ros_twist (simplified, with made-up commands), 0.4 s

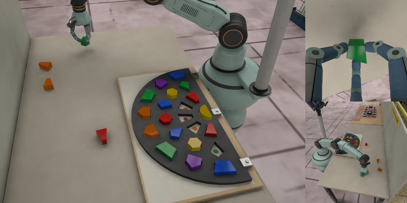R 616 -290 64, 0 0 -100, 43 -90 0, 32, tips 0 -24 146, 22 12 146, -20 12 146. Base. Camera 583 918 742, -19 -70 -69, -97 24 2

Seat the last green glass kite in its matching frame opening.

twist: {linear: {x: -0.063, y: 0.127, z: 0.023}, angular: {x: 0.02, y: -0.01, z: -0.04}}
gripper: {position: 0.017}
thumb: {thumb_x: 0.000, thumb_y: 0.000, thumb_z: 0.000}
index: {index_x: 0.000, index_y: 0.000, index_z: 0.000}
middle: {middle_x: 0.000, middle_y: 0.000, middle_z: 0.000}
cmd_vel: {linear: {x: 0.000, y: 0.000}, angular: {z: 0.000}}
